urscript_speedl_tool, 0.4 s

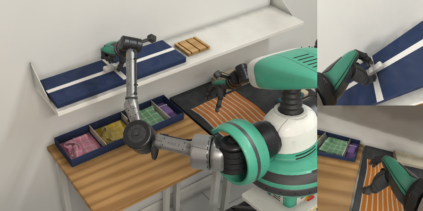R 227 1219 1631, -28 94 -19, -34 9 94, 81, tips 15 -2 124, 24 95 125, 6 95 125, -10 40 66, -21 39 60. L -164 976 1555, -14 97 21, 54 25 -80, 35, tips 15 -22 124, 24 -72 125, 6 -72 125, -10 -40 66, -21 -39 59. Base. Camera 2119, 0 60 80, 100 0 0

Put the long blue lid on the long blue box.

speedl(in_tool([0.000, 0.000, 0.000, 0.00, 0.00, 0.00]), a=5) # right
rq_move(39) # right
set_thumb([0.000, 0.000, 0.000]) # right
set_index([0.000, 0.000, 0.000]) # right
set_middle([0.000, 0.000, 0.000]) # right
set_ring([0.000, 0.000, 0.000]) # right
set_little([0.000, 0.000, 0.000]) # right
speedl(in_tool([0.000, 0.001, 0.008, 0.00, 0.00, 0.00]), a=5) # left
rq_move(176) # left
set_thumb([0.000, -0.011, 0.002]) # left
set_index([0.000, 0.011, 0.000]) # left
set_middle([0.000, 0.012, 0.000]) # left
set_ring([0.000, 0.000, 0.000]) # left
set_little([0.000, 0.000, 0.000]) # left
set_base([0.000, 0.000, 0.000])
